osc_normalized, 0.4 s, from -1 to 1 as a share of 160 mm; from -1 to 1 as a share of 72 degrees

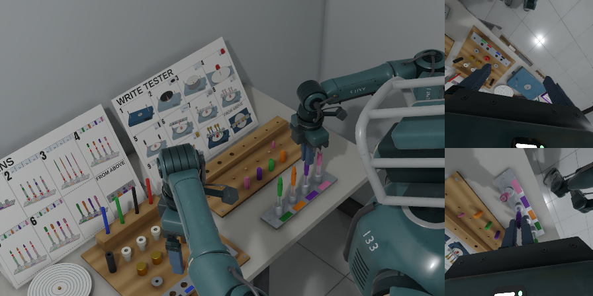R 307 -410 984, 0 0 -100, -68 73 0, 10. L 452 110 1203, 0 0 -100, 0 100 0, 110. Base. Camera 144 819 2134, 23 -71 -67, -96 -27 -4

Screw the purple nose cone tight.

[0.000, 0.000, 0.000, 0.000, 0.000, 0.000, 0.54, 0.000, 0.000, 0.000, 0.000, 0.000, 0.000, -1.00, 0.000, 0.000, 0.000]
